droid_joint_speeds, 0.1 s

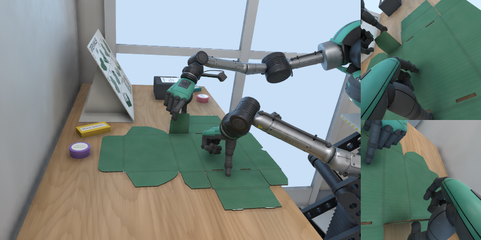R joints 72 6 -41 44 72 -63 -56, 680 0 58, 18 11 -98, 32 93 16, 29, tips 18 17 107, 16 78 107, 6 44 75, -10 40 66, -21 39 60. L joints 49 36 -35 84 77 -78 -48, 552 164 12, 2 0 -100, -32 95 -1, 72, tips 15 13 123, 15 -105 124, 6 -44 74, -10 -40 66, -21 -39 60. Torso joints 243. Base. Camera 688 890 454, -2 -91 -41, -100 -2 8

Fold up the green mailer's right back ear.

[-0.07, -0.25, 0.02, -0.15, 0.00, 0.23, -0.03, 0.70, 0.000, 0.000, 0.000, 0.000, 0.000, 0.000, 0.000, 0.000, 0.000, 0.000, 0.000, 0.000, 0.000, 0.000, 0.000, 0.00, -0.01, 0.00, -0.02, 0.00, 0.00, -0.02, 0.41, 0.000, 0.000, 0.000, 0.000, 0.000, 0.000, 0.000, 0.000, 0.000, 0.000, 0.000, 0.000, 0.000, 0.000, 0.000, 0.000, 0.000, 0.000, 0.00]
